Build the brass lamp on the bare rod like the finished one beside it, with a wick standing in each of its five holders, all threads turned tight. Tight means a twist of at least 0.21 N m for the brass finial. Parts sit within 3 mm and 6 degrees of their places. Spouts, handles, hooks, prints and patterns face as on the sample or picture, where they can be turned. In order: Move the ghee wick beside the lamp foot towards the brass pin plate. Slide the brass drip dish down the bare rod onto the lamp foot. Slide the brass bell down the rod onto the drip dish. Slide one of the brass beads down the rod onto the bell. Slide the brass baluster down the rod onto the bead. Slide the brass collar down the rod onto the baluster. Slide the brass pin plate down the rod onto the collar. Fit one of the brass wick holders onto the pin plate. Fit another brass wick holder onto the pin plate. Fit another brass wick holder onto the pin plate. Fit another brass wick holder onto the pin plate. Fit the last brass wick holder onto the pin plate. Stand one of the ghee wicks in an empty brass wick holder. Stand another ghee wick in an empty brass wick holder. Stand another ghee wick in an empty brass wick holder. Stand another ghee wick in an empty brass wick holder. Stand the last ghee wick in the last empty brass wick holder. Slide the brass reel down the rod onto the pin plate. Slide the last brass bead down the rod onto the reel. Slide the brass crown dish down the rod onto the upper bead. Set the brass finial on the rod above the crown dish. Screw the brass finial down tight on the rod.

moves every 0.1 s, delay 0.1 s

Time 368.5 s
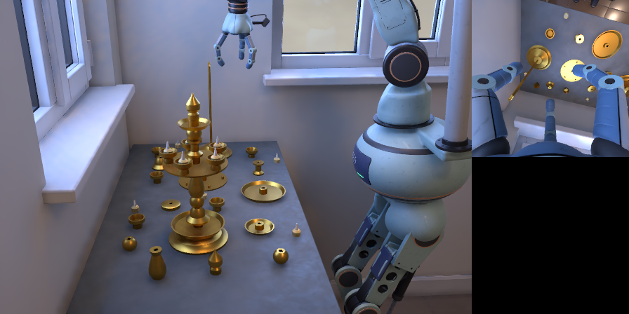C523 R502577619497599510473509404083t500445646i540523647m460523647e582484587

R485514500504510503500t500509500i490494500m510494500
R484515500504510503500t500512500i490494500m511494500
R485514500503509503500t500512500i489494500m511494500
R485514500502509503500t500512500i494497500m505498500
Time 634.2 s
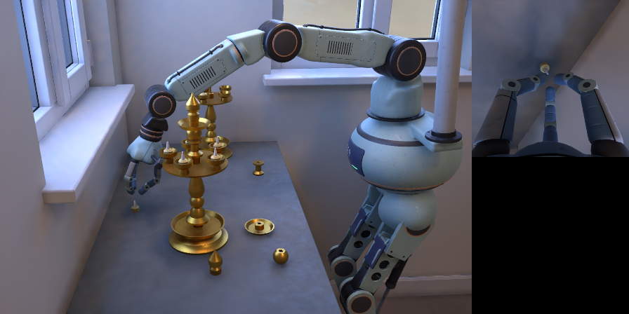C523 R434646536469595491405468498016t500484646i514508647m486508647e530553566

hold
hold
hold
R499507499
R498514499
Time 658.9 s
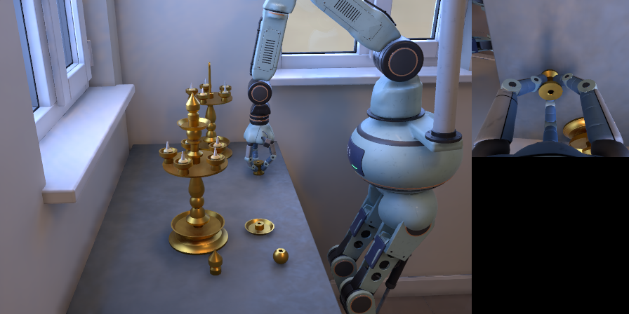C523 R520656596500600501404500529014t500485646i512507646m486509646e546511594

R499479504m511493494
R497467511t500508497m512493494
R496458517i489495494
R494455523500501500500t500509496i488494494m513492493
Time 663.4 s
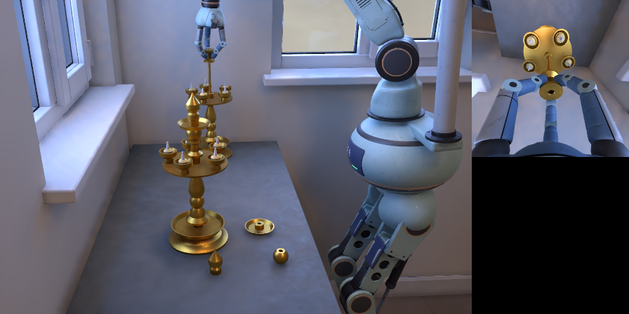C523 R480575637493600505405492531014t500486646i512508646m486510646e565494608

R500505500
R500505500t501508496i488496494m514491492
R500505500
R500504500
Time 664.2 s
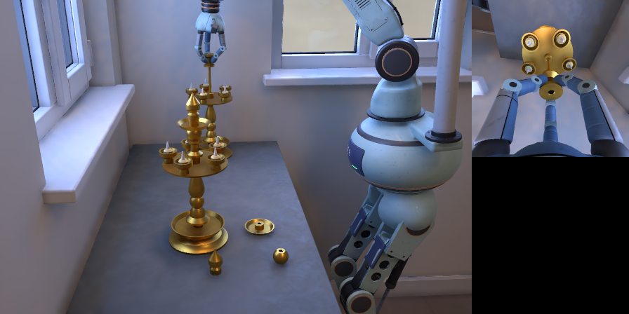C523 R480578637493600505405492531014t500486646i511508646m486509646e564495608

R500516500
R500524500
R500528500
R500530499
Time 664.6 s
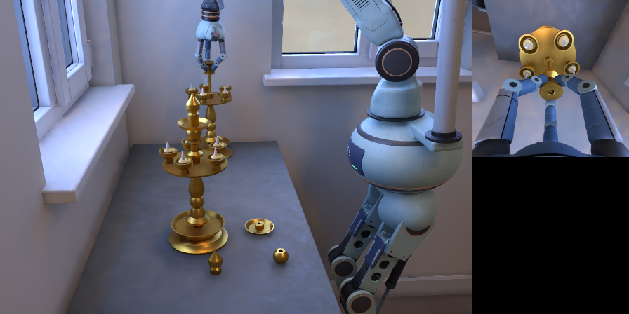C523 R480588637494600505405492531014t500486646i511508646m486509646e562497608

R500529500
R500524500t501508496i488495494m515492491
R500519500500499500500
R501512500
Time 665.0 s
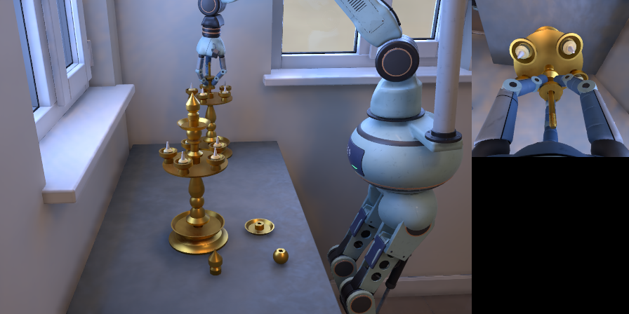C523 R480599637494600505405493531014t500486646i511508646m486509646e559500609

R500507500
R500503500
hold
hold
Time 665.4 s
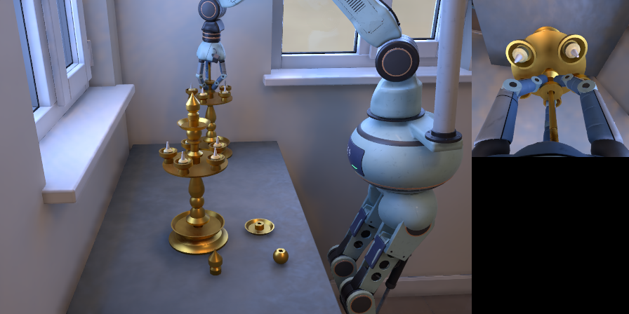C523 R480601637494600505405492531013t500486645i511509646m486509646e558500610

Rt501504498i494497497m508496496
Rt500499500i499500500m501500500
Rt500498500i502501500m498501500
Rt500496500i504502500m497502500
Rt500489500i510506500m491505500
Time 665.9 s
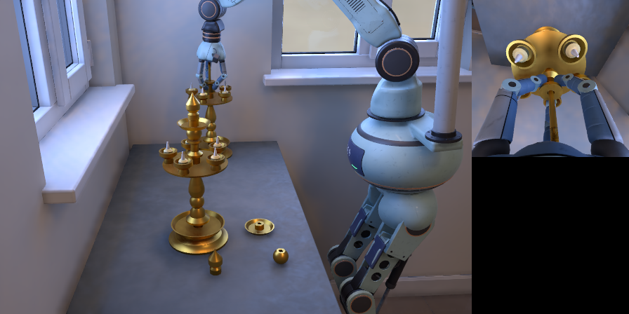C523 R480601637493600505405492531017t500485646i512509646m484510647e558500610

Rt500486501i513507501m488506500
Ri511505501m492504500
hold
Rt500498500
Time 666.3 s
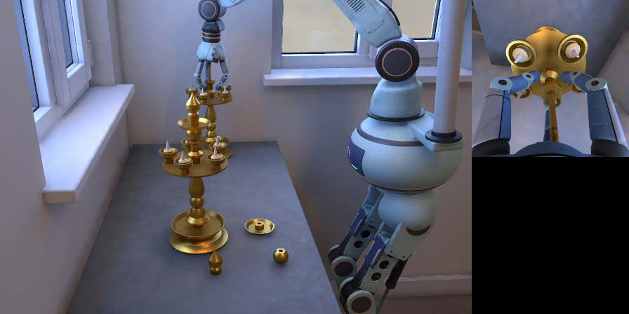C523 R480601637494600505405492531044t500470647i525516647m474516647e558500610

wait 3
R500499500
hold
R500499500
R500498500
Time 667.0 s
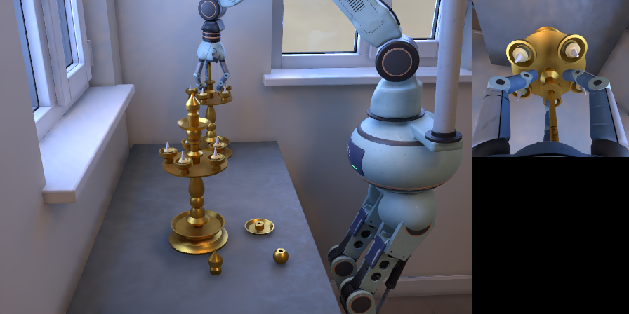C523 R480601637494600505405492531046t500469647i527516647m474516647e558500610

hold
hold
hold
R500489499500499500500
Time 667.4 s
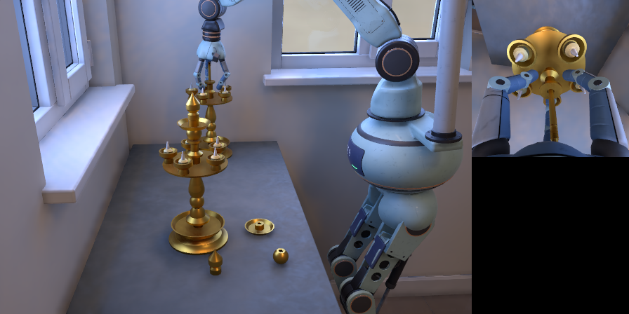C523 R480600637494600505405492531046t500469647i527516647m474516647e558500610

R500477499500498500500
R500464499500497500500
R501456498500495499500t500501500i498498499m501499500
R501449495500494499500i499499500
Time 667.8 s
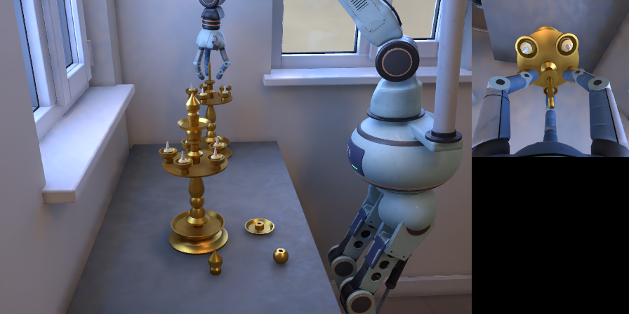C523 R480588637493600504404492527045t500469647i527516647m474516647e561497609

R502449492500493499500m500499500
R503453485500493499500
R504459477500493499500
R507476466500493499500
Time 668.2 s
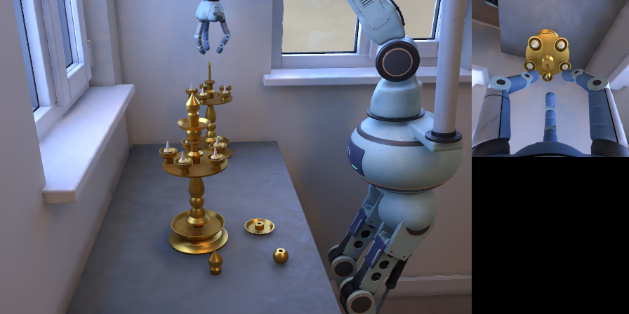C523 R482565630494600504401493515043t500470646i526515647m474515647e568491604

R510495459500492499500
R512509454500491499500
R513517453500491499500
R514520453500491499500
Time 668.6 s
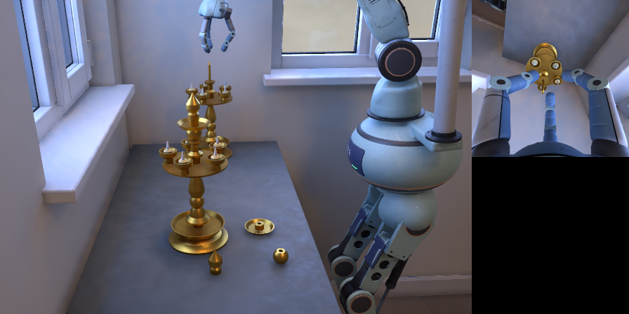C523 R487567611495600504400495503043t500470646i526515647m474515647e574487597

R515520452500491499500
R516519451499490499500
R517519451499490499500
R516519453499490499500
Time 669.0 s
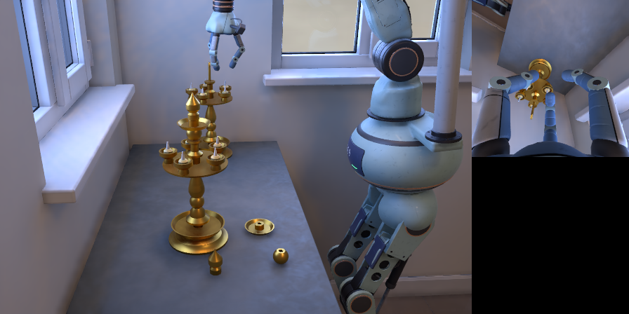C523 R493575592495600503401496490043t500470646i526515647m474515647e578485592

R516519454499490499500
R517520453500490499500
R516521453500490499500
R515522453499489499500
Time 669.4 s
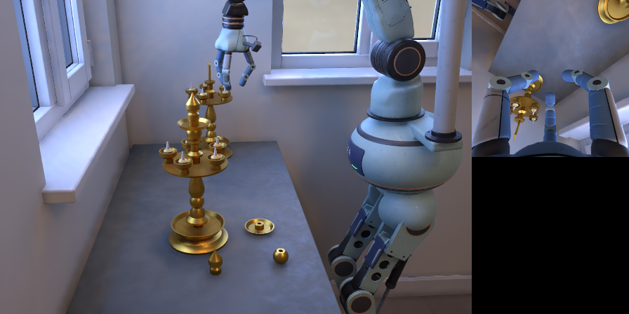C523 R501585569496600503404497473043t500470646i526515647m474515647e580485585

R515523454499489499500
R515523454499490499500
R515524454499490499500
R514526454499490499500
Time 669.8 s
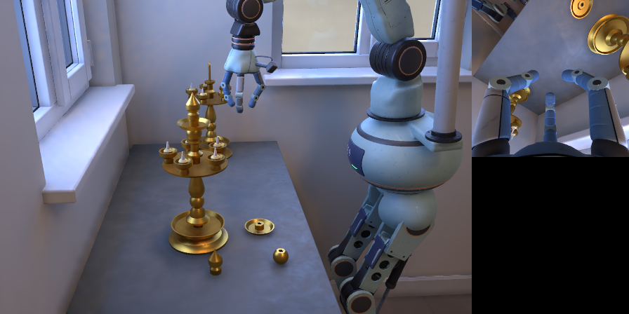C523 R507593551497600502408498460043t500470646i526515647m474515647e578486580

R514527454499490499500
R513527455499490499500
R513527455499490499500
R513528456499490499500
